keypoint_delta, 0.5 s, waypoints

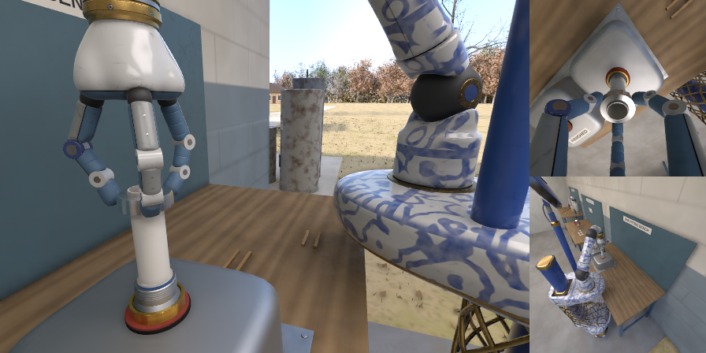R -119 88 262, 0 100 -1, 100 0 1, 47, tips 0 -32 146, 27 16 146, -28 16 146. Base. Camera 349, 0 27 96, 100 0 0

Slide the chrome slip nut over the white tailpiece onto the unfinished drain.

R500514500515501500486501500t500509497i490494496m512490495 B500500500
